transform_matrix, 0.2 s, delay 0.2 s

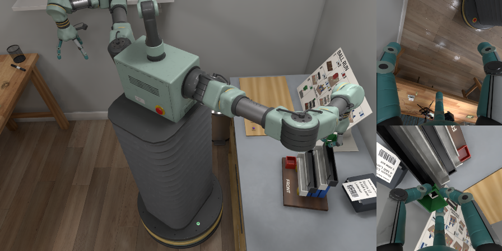R 230 -627 219, 1 0 -100, 59 81 1, 21, tips 0 -24 146, 6 4 146, -20 13 146. L 49 607 280, 0 0 -100, 0 -100 0, 142, tips 0 82 147, 71 -41 147, -71 -41 147. Base. Camera -608 -653 1170, 49 42 -77, 58 -81 -7
right matrix: -0.810 0.587 0.009 0.230 0.587 0.810 0.002 -0.627 -0.007 0.007 -1.000 0.219; gripper: 0.021; thumb: 0.000 -0.024 0.146; index: 0.006 0.004 0.146; middle: -0.020 0.013 0.146
left matrix: 1.000 -0.001 -0.003 0.049 -0.001 -1.000 -0.001 0.607 -0.003 0.001 -1.000 0.280; gripper: 0.142; thumb: 0.000 0.082 0.147; index: 0.071 -0.041 0.147; middle: -0.071 -0.041 0.147
base: 0.000 0.000 0.000

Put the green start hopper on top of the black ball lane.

right matrix: -0.809 0.587 0.009 0.229 0.587 0.809 0.002 -0.627 -0.006 0.007 -1.000 0.211; gripper: 0.006; thumb: 0.000 -0.018 0.144; index: 0.000 0.002 0.143; middle: -0.010 0.004 0.141
left matrix: 1.000 -0.001 -0.002 0.049 -0.001 -1.000 -0.001 0.607 -0.002 0.001 -1.000 0.280
